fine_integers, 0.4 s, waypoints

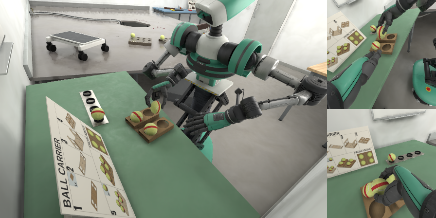R 479 14 131, 51 45 -74, 67 -75 0, 46, tips 15 17 124, 23 77 125, 7 79 125, -10 42 56, -22 41 51. L 394 271 113, -26 -13 -96, -62 78 6, 29, tips 55 -104 74, 27 -144 96, 4 -153 102, -18 -145 98, -39 -123 85. Base. Camera 954 477 613, -60 -52 -60, -71 70 10
47894,1415,13070,-25309,-9653,-9889,4639,1506,1689,12399,2335,7708,12479,659,7948,12485,-971,4220,5617,-2168,4106,5109,39376,27094,11325,9466,-26820,571,2949,5539,-10380,7402,2656,-14369,9629,398,-15287,10199,-1793,-14471,9765,-3944,-12309,8495,0,0,0

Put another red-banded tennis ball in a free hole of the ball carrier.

46061,5533,9767,-24860,-10473,-9635,3144,1570,3195,12138,2305,7054,12390,617,7062,12293,-985,4199,5615,-2150,4157,5105,39379,27070,11346,9467,-26818,581,2928,5540,-10374,7409,2735,-14399,9571,390,-15301,10183,-1797,-14461,9775,-3942,-12319,8484,-3,-1,-5
